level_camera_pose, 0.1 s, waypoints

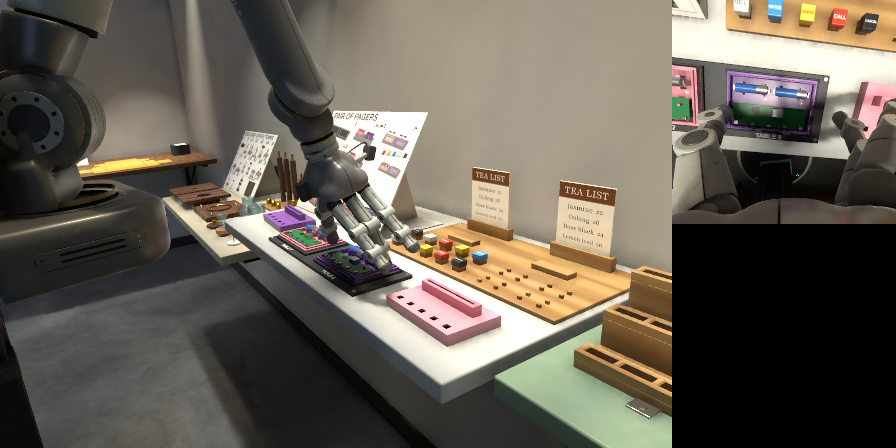R 16 273 785, 26 95 15, 54 -1 -84, 139, tips 0 -83 176, 30 125 157, 0 80 178, -30 124 157. Base. Camera 327, -2 29 96, 100 7 0
R504568446526595515554499416139t500500500i500500500m500500500r500500500 B500500500

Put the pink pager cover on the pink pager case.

R506568444524596516560499420123t500508500m500488500
